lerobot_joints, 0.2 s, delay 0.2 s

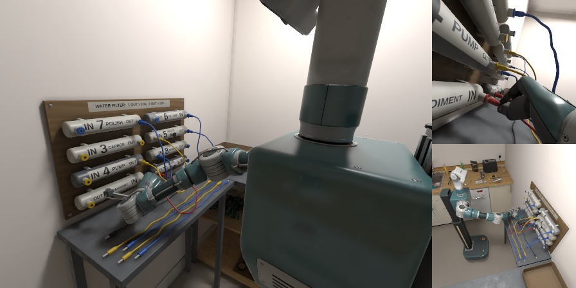R joints 72 7 -111 57 5 -108 137, 707 -144 92, 61 -58 -54, 11 -62 78, 0, tips 15 38 125, 16 54 126, 6 44 64, -10 43 57, -21 41 52. Torso joints 693. Base. Camera 7 312 505, 58 -77 -27, -79 -61 5
{"j1.pos": 72.4, "j2.pos": 7.0, "j3.pos": -110.7, "j4.pos": 56.6, "j5.pos": 4.8, "j6.pos": -108.5, "j7.pos": 137.5, "grip.pos": 0, "thumb_x.pos": 14.6, "thumb_y.pos": 38.2, "thumb_z.pos": 125.3, "index_x.pos": 16.1, "index_y.pos": 54.4, "index_z.pos": 126.4, "middle_x.pos": 6.2, "middle_y.pos": 44.3, "middle_z.pos": 64.3, "ring_x.pos": -10.2, "ring_y.pos": 42.6, "ring_z.pos": 57.2, "little_x.pos": -21.5, "little_y.pos": 41.0, "little_z.pos": 52.2, "t1.pos": 693.3, "forward.pos": 0.0, "left.pos": 0.0, "turn_left.pos": 0.0}

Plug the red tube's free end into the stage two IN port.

{"j1.pos": 72.1, "j2.pos": 5.5, "j3.pos": -110.6, "j4.pos": 52.9, "j5.pos": 4.6, "j6.pos": -105.8, "j7.pos": 137.0, "grip.pos": 0, "thumb_x.pos": 18.6, "thumb_y.pos": 69.6, "thumb_z.pos": 110.8, "index_x.pos": 22.1, "index_y.pos": 22.8, "index_z.pos": 110.8, "middle_x.pos": 6.2, "middle_y.pos": 44.8, "middle_z.pos": 63.9, "ring_x.pos": -10.4, "ring_y.pos": 42.9, "ring_z.pos": 57.1, "little_x.pos": -21.3, "little_y.pos": 41.5, "little_z.pos": 51.7, "t1.pos": 693.2, "forward.pos": 0.0, "left.pos": 0.0, "turn_left.pos": 0.0}
